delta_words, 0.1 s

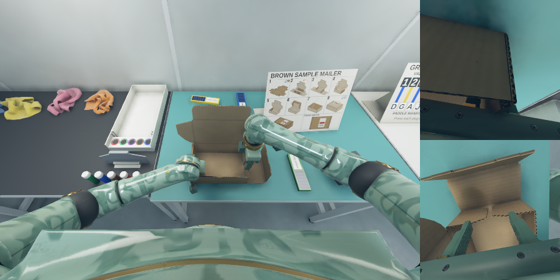R 152 582 313, 1 100 2, -1 2 -100, 67. L -79 642 319, -4 86 50, -100 -6 3, 24. Base. Head 0 55. Camera 667, 0 82 58, 100 0 0

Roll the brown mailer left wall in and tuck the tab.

R down 8 tipaway 0 open 1 L down 14 away 1 tipaway 1 tipleft 2 open 1 E500500
